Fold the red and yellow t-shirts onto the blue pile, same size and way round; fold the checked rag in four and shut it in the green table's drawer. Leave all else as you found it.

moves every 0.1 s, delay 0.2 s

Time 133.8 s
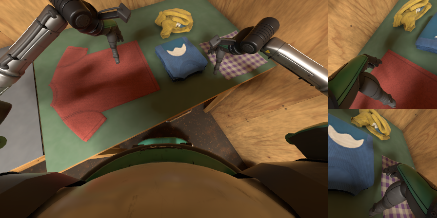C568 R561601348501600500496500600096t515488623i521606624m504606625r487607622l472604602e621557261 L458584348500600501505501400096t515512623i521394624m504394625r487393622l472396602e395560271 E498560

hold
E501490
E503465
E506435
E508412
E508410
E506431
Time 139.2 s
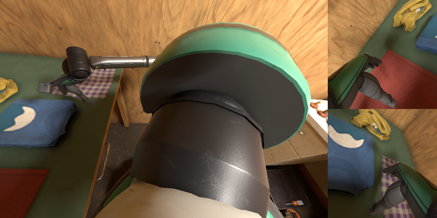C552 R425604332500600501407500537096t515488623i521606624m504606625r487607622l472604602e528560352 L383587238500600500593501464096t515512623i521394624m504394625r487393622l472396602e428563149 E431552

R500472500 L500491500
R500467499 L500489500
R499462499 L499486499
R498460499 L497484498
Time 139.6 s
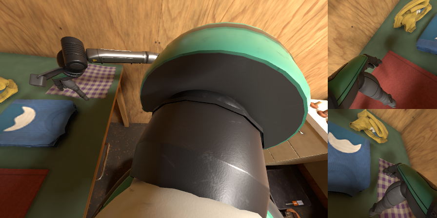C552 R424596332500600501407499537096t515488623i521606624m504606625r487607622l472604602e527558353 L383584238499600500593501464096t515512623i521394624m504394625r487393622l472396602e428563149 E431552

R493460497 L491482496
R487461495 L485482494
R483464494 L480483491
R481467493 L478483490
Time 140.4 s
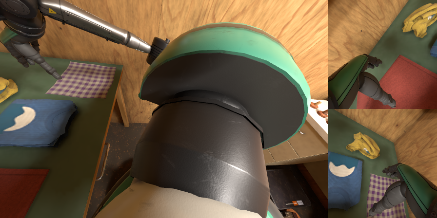C552 R415567328500600500407500537096t515488623i521606624m504606625r487607622l472604602e510555352 L373572233500600500593500464096t515512623i521394624m504394625r487393622l472396602e425558150 E431552

R500499501
hold
hold
hold
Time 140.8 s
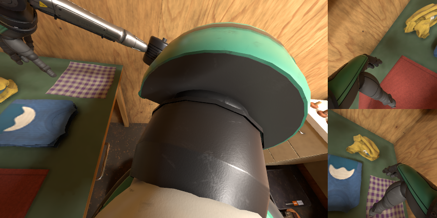C553 R414566328500600501407500537096t515488623i521606624m504606625r487607622l472604602e507555351 L371571232500600500593500464096t515512623i521394624m504394625r487393622l472396602e424557151 E431552

B500499504
B500498515
B501496530
B501493546
B502491559
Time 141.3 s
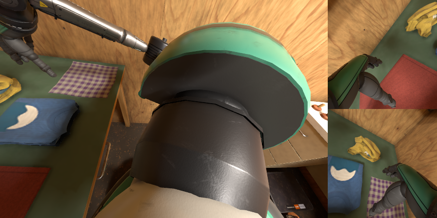C553 R414566328500600500407500537096t515488623i521606624m504606625r487607622l472604602e508555351 L371571232500600500593500464096t515512623i521394624m504394625r487393622l472396602e423557151 E431552

B502490568
B502489573
B502489574
B502490571
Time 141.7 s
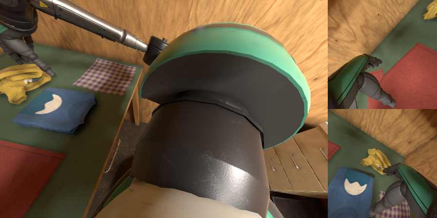C553 R414566328500600500407500537096t515488623i521606624m504606625r487607622l472604602e510555351 L371571232500600500593500464096t515512623i521394624m504394625r487393622l472396602e422557152 E431552

B502491563
B501492551
B501494536
B500497520
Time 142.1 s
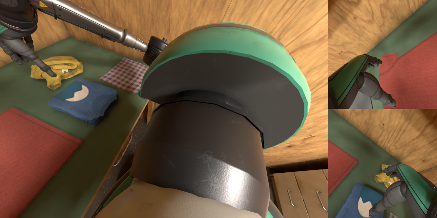C552 R414566328500600501407500537096t515488623i521606624m504606625r487607622l472604602e509555351 L371571232500600500593500464096t515512623i521394624m504394625r487393622l472396602e423557152 E431552

hold
hold
hold
hold
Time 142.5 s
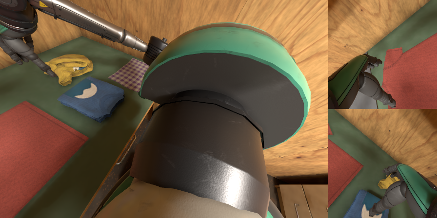C552 R414566328500600501407500537096t515488623i521606624m504606625r487607622l472604602e507555351 L371571232500600500593501464096t515512623i521394624m504394625r487393622l472396602e425557151 E431552

hold
E508499
E530497
E562493
E596488
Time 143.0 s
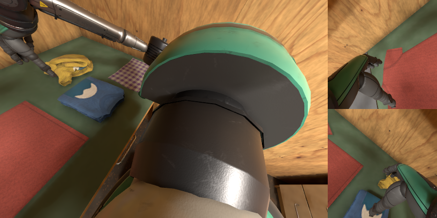C553 R415566329500600501407500538096t515488623i521606624m504606625r487607622l472604602e507555351 L371571233500600500593500464096t515512623i521394624m504394625r487393622l472396602e424557151 E432551

E625484
E645482
E653481
E649481
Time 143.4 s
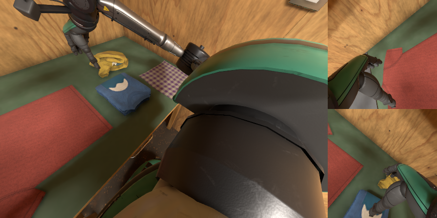C553 R450566351500600501424500565096t515488623i521606624m504606625r487607622l472604602e545554343 L378571275500600500577500436096t515512623i521394624m504394625r487393622l472396602e402557180 E450549

E633483
E607487
E571491
hold
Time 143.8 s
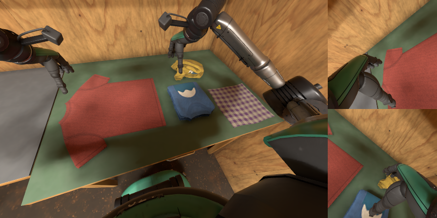C553 R528566360500600500476500597096t515488623i521606624m504606625r487607622l472604602e601555298 L425571339500600500525500403096t515512623i521394624m504394625r487393622l472396602e389558248 E486545

hold
hold
hold
hold
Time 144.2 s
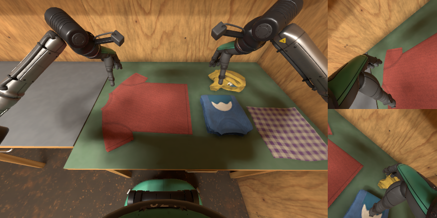C551 R557567350500600500500500600096t515488623i521606624m504606625r487607622l472604602e613555272 L452572354500600500502500400096t515512623i521394624m504394625r487393622l472396602e396558274 E500543

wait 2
R499500500
R496501500500500503500
R490502501499500506500
R483504501499501511500e499502500
R475505501498501516500e499501500
